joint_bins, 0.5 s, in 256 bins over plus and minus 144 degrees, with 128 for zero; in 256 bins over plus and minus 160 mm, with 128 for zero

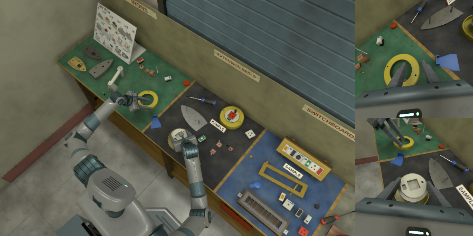R joints 31 -3 -46 100 -149 75 -9, 571 220 86, 30 67 -68, 91 -42 0, 88. L joints 0 50 8 100 -117 64 -29, 599 532 50, 62 -21 -76, -45 -88 -12, 52. Torso joints 770. Camera 105 -362 1657, 30 38 -88, 71 -70 -6

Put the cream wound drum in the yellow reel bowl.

127 128 128 127 128 127 127 156 128 128 128 128 128 128 128 104 128
